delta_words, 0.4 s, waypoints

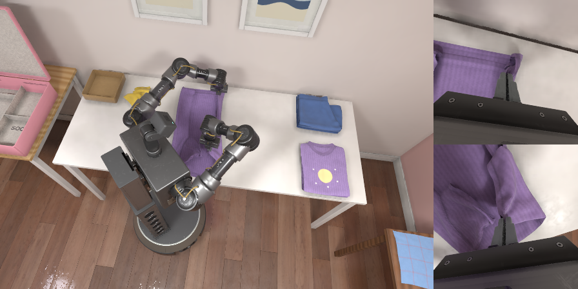R 14 1451 770, 0 100 -1, 95 -1 -32, 3. L 74 1472 1225, 5 91 40, 99 1 -13, 2. Base. Camera 2344, 3 88 48, 100 -4 0

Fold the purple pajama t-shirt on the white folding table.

R left 38 down 6 away 7 cw 5 open 2 L left 19 down 5 away 3 tipaway 0 open 2 B500500500
